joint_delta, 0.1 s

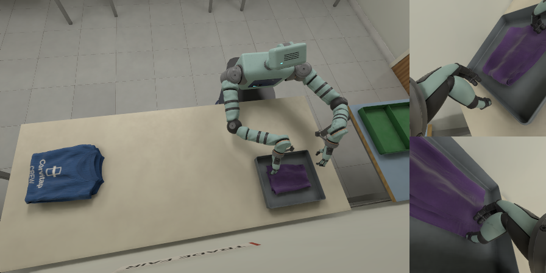R joints 85 24 -43 77 65 -122 111, 686 -54 19, 3 -2 -100, 94 -35 4, 31, tips 12 17 105, 18 61 105, 3 61 105. L joints 89 56 -42 86 93 -95 59, 687 188 116, -1 0 -100, -97 24 1, 42, tips 12 -12 105, 18 -67 106, 4 -67 106. Torso joints 107. Base. Camera 923 -579 1202, -39 12 -92, 15 99 6

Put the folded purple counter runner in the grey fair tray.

R498500498498497505498498t500502500i500498500m500499500 L500499500499500500499499t500501500i500499500m500499500 B500500500
